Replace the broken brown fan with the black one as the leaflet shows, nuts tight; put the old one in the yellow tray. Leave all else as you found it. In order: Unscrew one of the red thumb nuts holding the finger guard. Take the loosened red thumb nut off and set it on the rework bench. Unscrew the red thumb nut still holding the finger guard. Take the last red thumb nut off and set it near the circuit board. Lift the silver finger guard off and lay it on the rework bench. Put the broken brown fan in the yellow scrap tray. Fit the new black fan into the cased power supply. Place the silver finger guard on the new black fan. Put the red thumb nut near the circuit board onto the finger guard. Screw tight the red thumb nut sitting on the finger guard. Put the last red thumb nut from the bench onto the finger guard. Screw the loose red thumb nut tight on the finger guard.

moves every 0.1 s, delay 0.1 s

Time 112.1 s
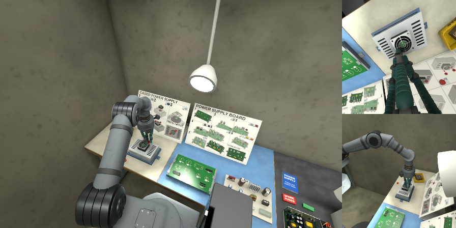C542 R463698406500600500401500512022e458596354

R500501500500474500500
R500500500500455500500
R500500500500446500500
R500500500500445500500
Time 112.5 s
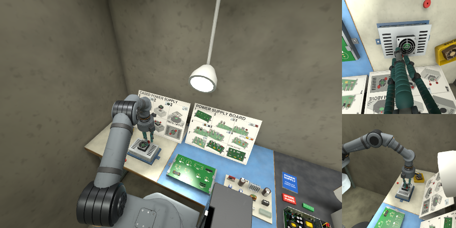C542 R463699406500600500410500457030e458595355

R500499501500445500500
R500499500500445500500
R500500500500445500500
R500500500499445500500
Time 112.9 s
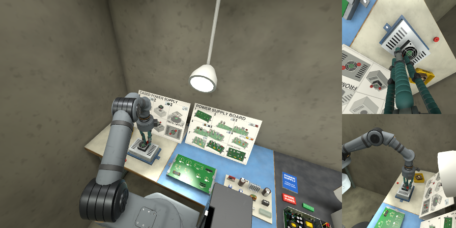C542 R463698406500600500471500404030e459592357

R500500500499445500500e500498502
R500500500500445501500
R500500500500445501500
R501500500500445500500
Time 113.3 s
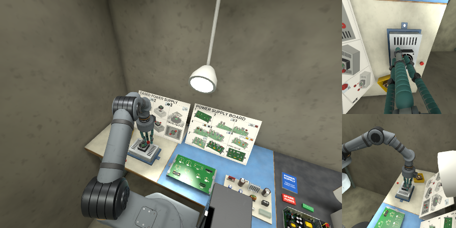C542 R463699406500600500541500409030e459592358

R500500501500445500500
R500500500499445501500
R500500500500445501500
R500500500500445500500
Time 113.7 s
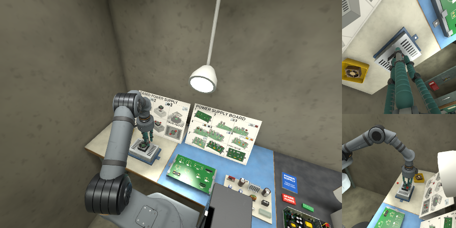C542 R464699406500600499595500469030e460590359

R500500499500444500500
R500500500500444500500
R500500501500445500500
R500500500499445500500e501498503
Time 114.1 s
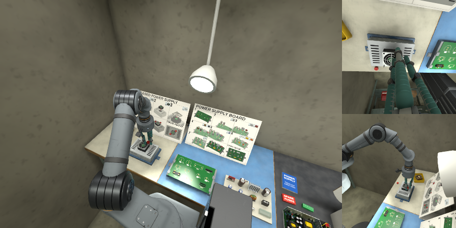C542 R463699406500600500582500558030e460587361

R500500500499445500500
R499500500500445500500
R500500500500445501500
R500500499499445501500
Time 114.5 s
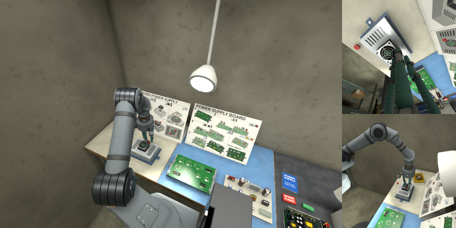C542 R463699406500600500513500599030e461585363

R501500500500445500500
R500500500500445500500
R500500500500445500500
R500500500500449500500e501499503
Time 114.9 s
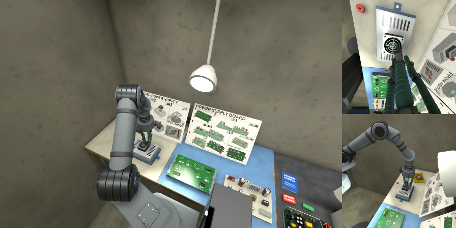C542 R463699406500600500436500577030e462583365

R500500500500468500500
hold
R500500500500498500500
hold
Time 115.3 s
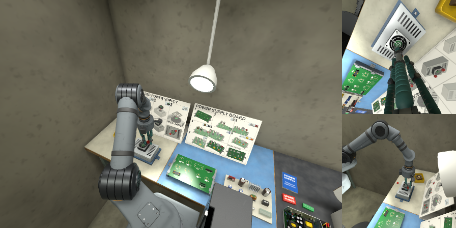C542 R463699406500600500417500555030e462583365

hold
R500500500500503500483
R500499500500508500500
R500499500500526500500
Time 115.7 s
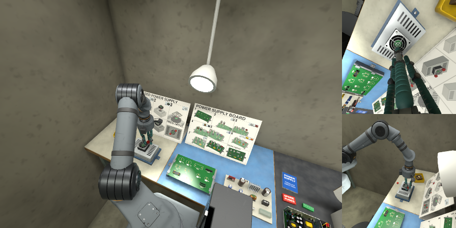C542 R463699406500600500418500557029e462583365

R500500500500545500500
R500500500500553500500
R500500500500555500500
R500500500500555500500
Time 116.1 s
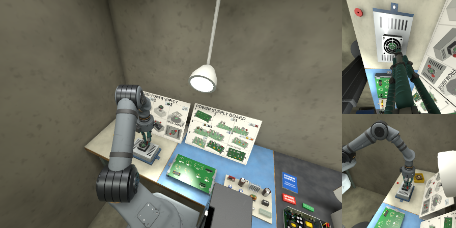C542 R463698406500600500480500598020e461584363

R500500500500555500490
R500500500500556500500e497508493
R500500500500556499500
R500500500500555499500
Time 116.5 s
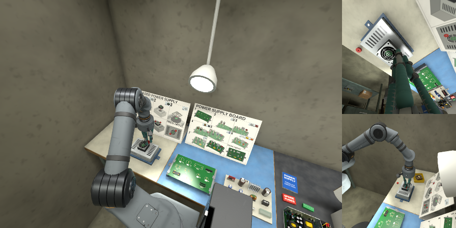C542 R463698406500600499559500581020e460587361

R500500500500555500500
R500500500500555500500
R500500500500555500500
R500500500500556500500
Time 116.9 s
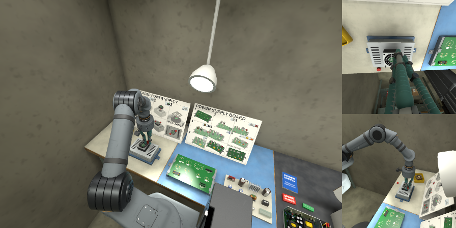C542 R463698406500600499599500512020e460588360

R500500500500555500500
R500500500500555499500
R500500500500555499500
R500500500500556499500
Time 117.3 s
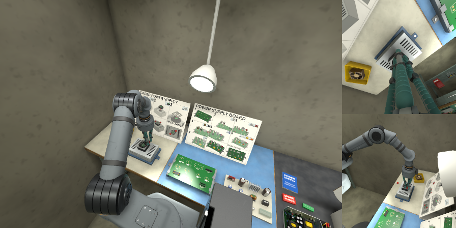C542 R463698406500600499576499435020e459590359

R500500500501556500500
R500500500501555500500
R500500500500555499500
R500500500500555499500
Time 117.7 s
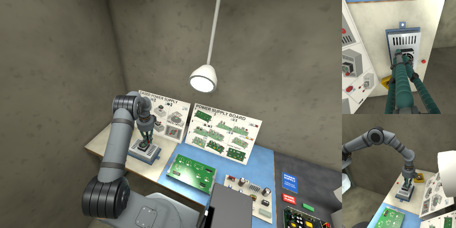C542 R463698406500600499503499400020e459592358

R500500500500555500500
R500500500500555500500e499509495
R500500500500556499500
R500500500500556499500
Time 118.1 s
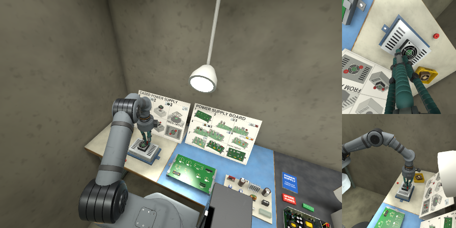C542 R463699406500600499436499423020e459594356

R500500500500555499500
R500500500500555500500
R500500500500552500500
R500500500500532499500
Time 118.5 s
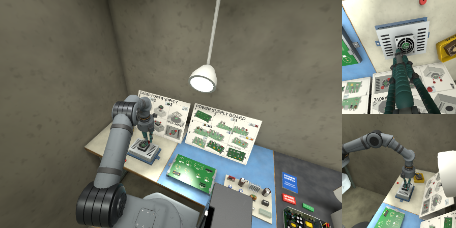C542 R463699406500600499400500504020e458597355

R500500500500511500500
R500500500500502500500
hold
hold
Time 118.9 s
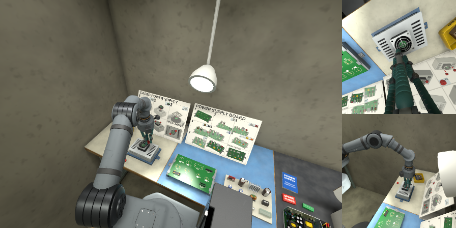C542 R463699406500600499401500514020e458597355

R500500500500498500510
R500500500500492500500
R500500500500474500500
R500500500500455500500
R500500500500447500500
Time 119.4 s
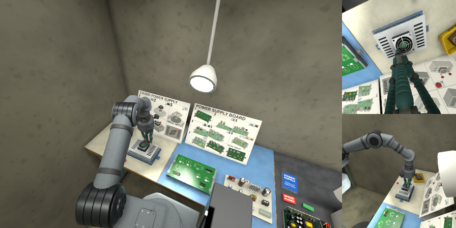C542 R463699406500600499401500487020e458596355

R500500500500445500500
R501500500500445500500
R500500500500445501500
R500500500500445501500
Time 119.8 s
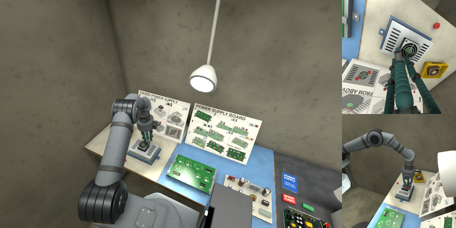C542 R463699406500600500434500425030e458594356

R500500500500444500500
R500500500500444500500
R500500500500445500500e500498501
R500500500500445500500
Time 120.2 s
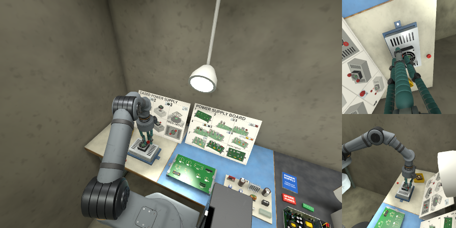C542 R463699406500600500521500402030e459591358

R500500500500445500500
R500500500499445500500
R500500500499445501500
R500500501500445501500
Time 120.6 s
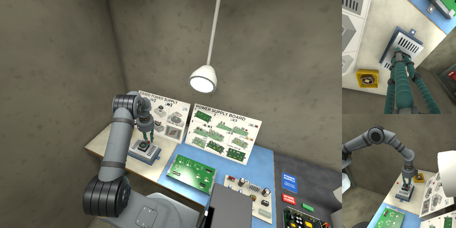C542 R463699406500600499586499449030e459590359

R500500500500445500500
R500500499500445500500
R500500500500445500500
R500500500500445500500
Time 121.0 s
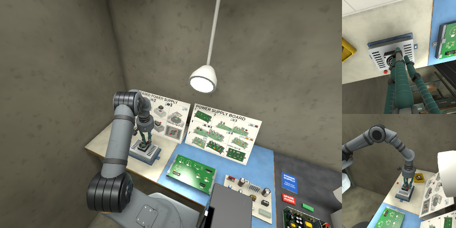C542 R464699406500600500596500529030e460588361

R500500500499445500500e501498503
R500500500499445500500
R500500500500444501500
R500499500500444501500
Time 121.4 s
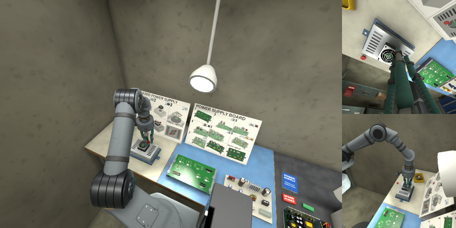C542 R463699406500600499553500585030e460586362

R500500500500445500500
R500500500500445500500
R500500500500445500500
R500500500500445500500
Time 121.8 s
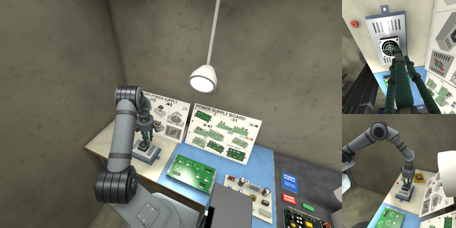C542 R463699406500600500463500593030e462583364

R500500500499449500500
R500500500500468500500
R500500500500488500500
hold
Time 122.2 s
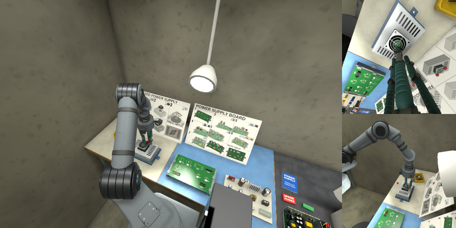C542 R463699406500600500417500556030e462582365

hold
R501500500500503500483
R500500500500508500500e498503496
R500500500500526500500
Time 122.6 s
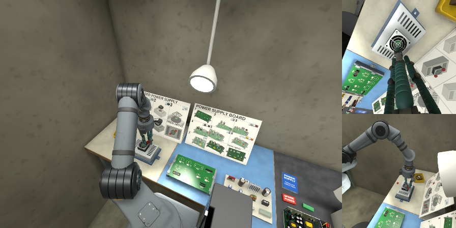C542 R463699406500600499418500557029e462582365

R500500500500544500500
R500500500500553500500
R500500500500555500500
R500500500500556500500
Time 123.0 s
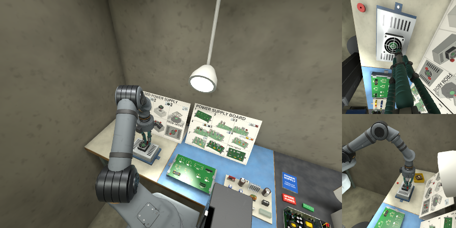C542 R463699406500600499460500592021e461584363

R500500500500555499490
R500500500500555499500
R500500500500555500500
R500500500500555500500
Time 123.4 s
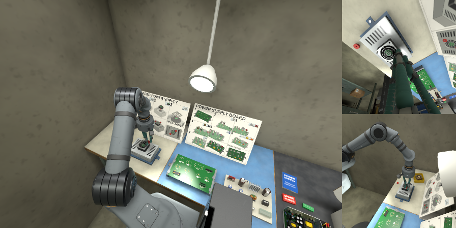C542 R463699406500600499541500591020e460586362

R500500500500555500500
R500500500501556500500
R500500500501556500500e498507494
R500500500500555500500
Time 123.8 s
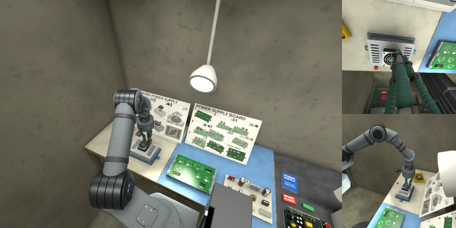C542 R463699406500600499598500521020e460588360

R500500500500555500500
R500500500500555500500
R500500500500555499500
R500500500500555499500
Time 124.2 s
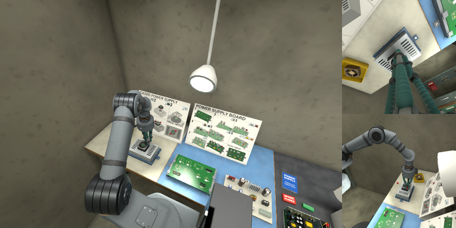C542 R463699406500600499582500443020e459590359

R500500500500555500500
R500500500500555500500
R500500500500555499500
R500500500500555499500
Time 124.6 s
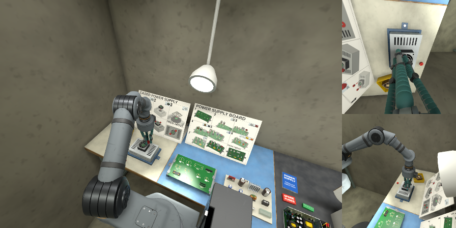C542 R463699406500600499524499403020e459591358

R500500500500555500500
R500500500500555500500e499508494
R500500500500556499500
R500500500500556499500
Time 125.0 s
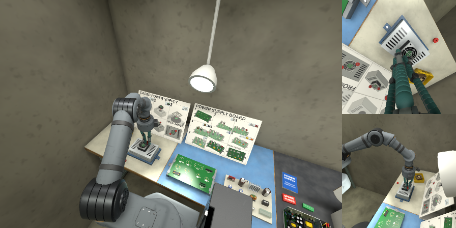C542 R463699406500600499436499423020e459595356

R500500500500555499500
R500500500500555499500
R500500500500551500500
R500500500500532500500
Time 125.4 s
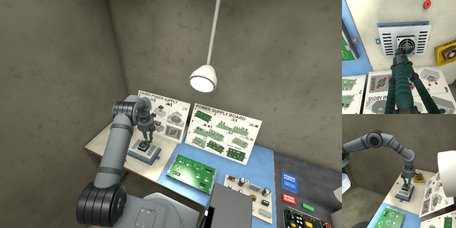C542 R463699406500600499400500494020e458597355

R500500500500512500500
hold
hold
R500500500500498500510
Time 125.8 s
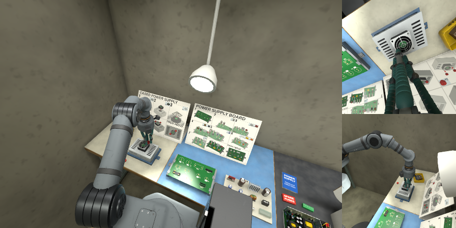C542 R463699406500600499401500514020e458597355

R500500500500492500500
R500500500500474500500
R500500500500455500500
R501500501500447500500
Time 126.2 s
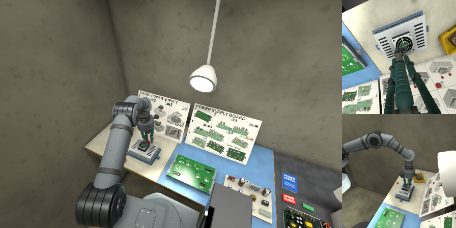C542 R463699406500600499400500496030e458597355

R500500500500445500500
R500500500500445500500
R499500500500445501500
R500500500500445501500
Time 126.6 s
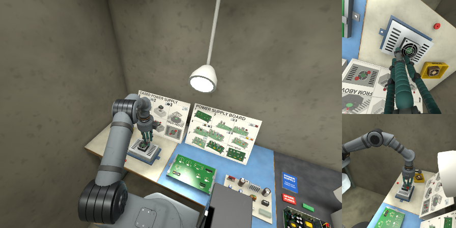C542 R463699406501600499434500425030e458594356

R500500500500445500500
R501500500500445500500e501497502
R500500500500445500500
R500500500500445500500
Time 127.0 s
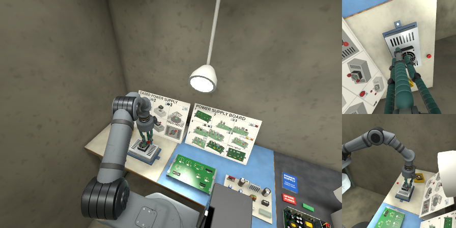C542 R464699406500600500521500402030e459591358

R500499500499444501500
R500500500499445501500
R500500500500445500500
R500500500500445500500
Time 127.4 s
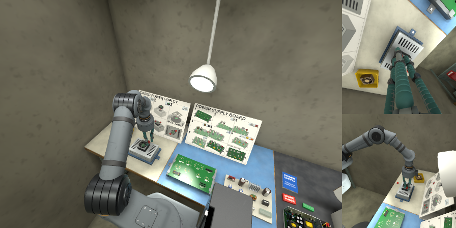C542 R463698406500600499581500441030e459589359

R500500499500445500500e501497503
R501500501500445501500
R500500500499445501500
R500500500500445500500
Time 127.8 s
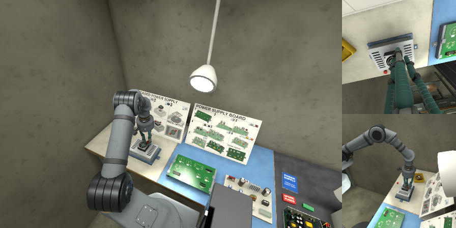C542 R464699406500600500596500529030e460587361

R500500500500445500500
R500500500500445500500
R500500500500445500500e501497503
R500500500499445500500
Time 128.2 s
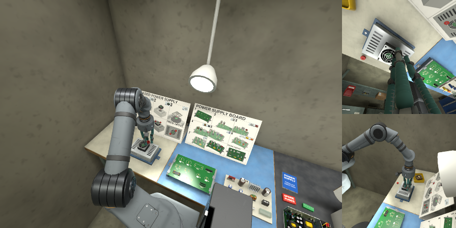C542 R463699406500600500543500590030e461585362

R500500500500445500500
R500500500500445501500
R500500500500445500500
R500500500500445500500e501498503
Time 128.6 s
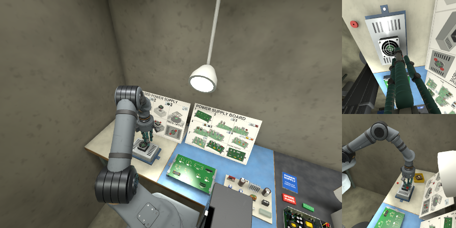C542 R464699406500600500463500593030e462583364

R499500500500448500500
R500500499500467500500
hold
hold
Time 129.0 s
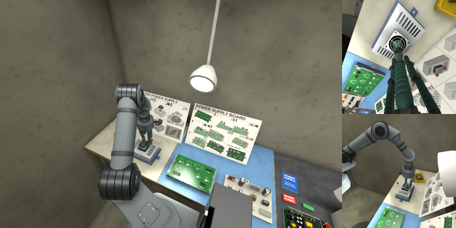C542 R463699406500600500417500556030e462583365

hold
R500500500500502500483
R500500500500507500500
R500500500500526500500
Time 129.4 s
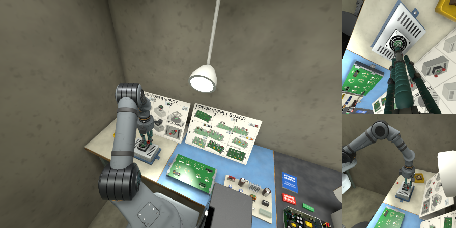C542 R463699406500600500418500558029e462583365

R500500500500545500500
R500500501500554500500
R500500500500555500500
R500500500500555500500
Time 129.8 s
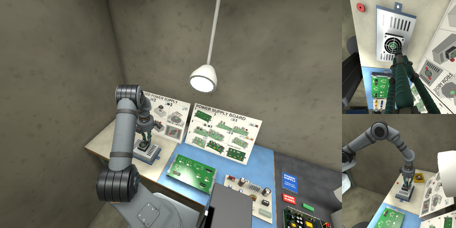C542 R463699406500600500461500592020e462584364

R500500500500555500490e498506496
R500500500500555500500
R500500500500555500500
R500500500500555500500
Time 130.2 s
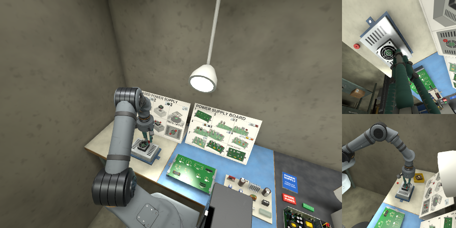C542 R463699406500600500541500591020e461586362

R501500500500555500500
R501500500500556499500
R500500500500556499500
R500500500500555500500e498507495
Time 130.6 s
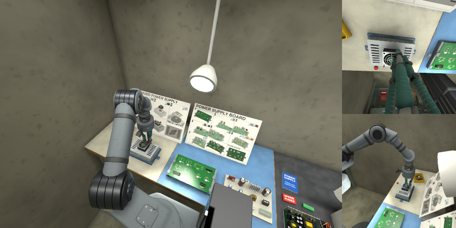C542 R463699406500600500595500531020e460587361

R501500500500555500500
R501500500500555500500
R501500500500555499500
R500500500500555499500
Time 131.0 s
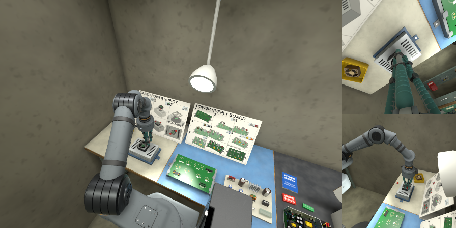C542 R464699406500600500587500451020e460590359

R500500500500556500500
R500500500500556500500
R500500500500555499500
R500500500500555499500
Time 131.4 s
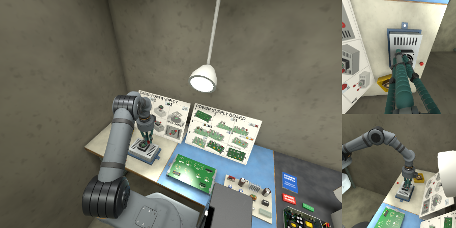C542 R463699406500600499513499401020e459592358

R500500500500555499500
R500500500500555499500e498507496
R500500500500555499500
R500500500500555499500
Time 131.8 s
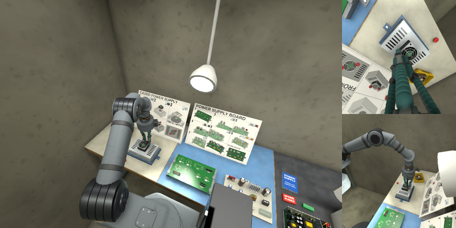C542 R463698406500600500444499417020e459593356

R500500500500555499500
R500500500500555500500
R500500500500552500500
R500500500500533500500
